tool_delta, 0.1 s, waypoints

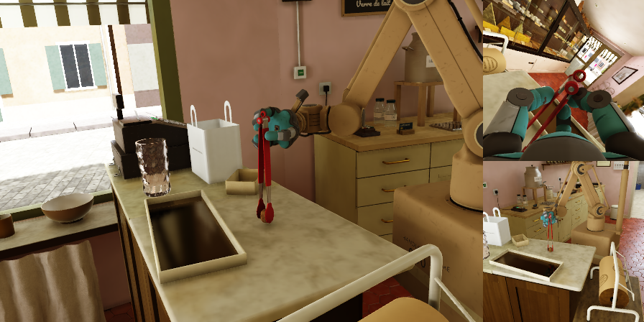R 35 171 889, -65 0 -76, -75 -11 65, 18, tips 0 -26 118, 14 8 114, -14 8 114. Camera 410, -2 26 97, 100 7 0

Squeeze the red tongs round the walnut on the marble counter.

R516502500500500500486t500513492i492495493m508495493
